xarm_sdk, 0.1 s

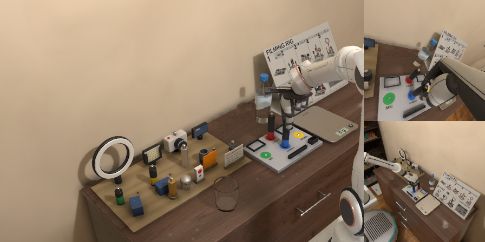R 545 -261 928, 1 1 -100, 76 -65 0, 7, tips 15 47 176, 22 86 178, 9 64 89, -14 61 79, -31 59 72. Base. Camera -320 829 1862, 67 -49 -55, -62 -78 -7
arm.set_servo_cartesian([545.1, -261.1, 928.4, 179.8, -0.8, 49.4])
arm.set_gripper_position(45)
arm.move_thumb(15.4, 46.5, 176.0)
arm.move_index(22.0, 86.4, 177.6)
arm.move_middle(9.1, 63.7, 89.0)
arm.move_ring(-14.0, 60.9, 79.3)
arm.move_little(-31.3, 59.4, 72.1)
base.move(0.0, 0.0, 0.0)

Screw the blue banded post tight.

arm.set_servo_cartesian([544.3, -262.2, 928.5, 179.9, -0.6, 48.9])
arm.set_gripper_position(52)
arm.move_thumb(16.1, 46.3, 175.9)
arm.move_index(23.0, 88.3, 177.6)
arm.move_middle(9.0, 63.5, 89.7)
arm.move_ring(-14.2, 61.3, 78.9)
arm.move_little(-30.8, 59.4, 72.1)
